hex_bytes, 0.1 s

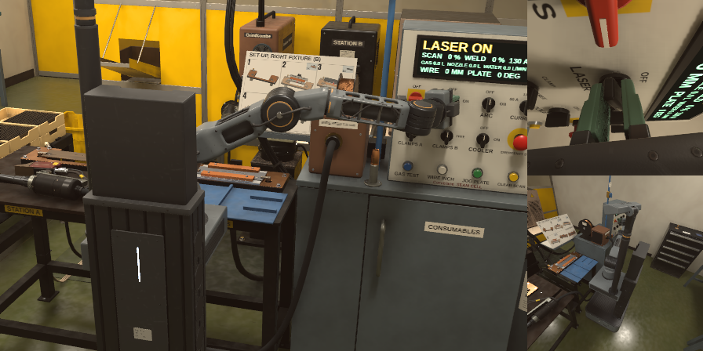R 509 435 1625, 63 0 78, -10 -99 8, 16. Base. Camera 870, 1 37 93, 100 -2 0

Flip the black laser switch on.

80080080080580184DD4D800800800
